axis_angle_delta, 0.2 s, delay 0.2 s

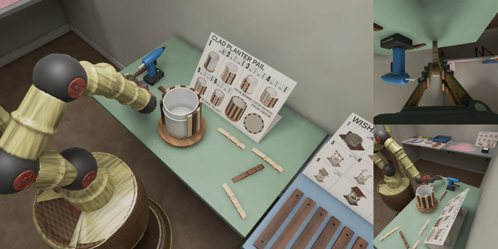R 446 302 107, 30 86 -41, -94 33 0, 19. Base. Camera 23 -472 1001, 40 38 -83, 69 -72 0

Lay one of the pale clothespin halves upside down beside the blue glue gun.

position: -0.8 -2.0 -3.5; rotation: -0.94 0.34 0.00 17.8; gripper: 1.7
base: 0.0 0.0 0.0
